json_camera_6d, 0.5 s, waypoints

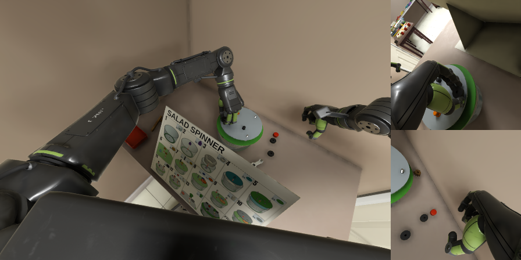R 407 -9 533, 0 56 83, 15 -82 55, 30, tips 16 16 107, 16 77 108, 6 44 75, -10 40 66, -21 40 59. L 120 -46 588, 1 56 83, -44 -74 50, 18, tips 15 -30 124, 23 -62 125, 6 -63 125, -10 -42 56, -22 -42 51. Base. Head 9 56. Camera 604, 0 -56 -83
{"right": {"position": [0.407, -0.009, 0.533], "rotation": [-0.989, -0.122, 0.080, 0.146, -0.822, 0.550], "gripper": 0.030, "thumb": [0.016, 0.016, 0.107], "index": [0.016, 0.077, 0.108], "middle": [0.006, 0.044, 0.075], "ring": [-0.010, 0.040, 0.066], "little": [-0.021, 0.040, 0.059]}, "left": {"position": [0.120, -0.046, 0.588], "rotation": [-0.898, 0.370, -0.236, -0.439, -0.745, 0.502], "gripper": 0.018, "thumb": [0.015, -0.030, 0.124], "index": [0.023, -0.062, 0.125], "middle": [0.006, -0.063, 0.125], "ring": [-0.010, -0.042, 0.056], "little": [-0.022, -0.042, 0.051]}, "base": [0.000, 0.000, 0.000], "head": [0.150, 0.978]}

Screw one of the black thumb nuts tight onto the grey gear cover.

{"right": {"position": [0.407, -0.009, 0.533], "rotation": [-0.989, -0.122, 0.080, 0.146, -0.822, 0.550], "gripper": 0.029, "thumb": [0.016, 0.017, 0.107], "index": [0.016, 0.078, 0.108], "middle": [0.006, 0.044, 0.074], "ring": [-0.010, 0.040, 0.066], "little": [-0.021, 0.040, 0.059]}, "left": {"position": [0.120, -0.046, 0.589], "rotation": [-0.898, 0.371, -0.237, -0.440, -0.745, 0.501], "gripper": 0.026, "thumb": [0.015, -0.025, 0.124], "index": [0.024, -0.068, 0.125], "middle": [0.007, -0.068, 0.125], "ring": [-0.011, -0.042, 0.057], "little": [-0.021, -0.041, 0.052]}, "base": [0.000, 0.000, 0.000], "head": [0.150, 0.978]}
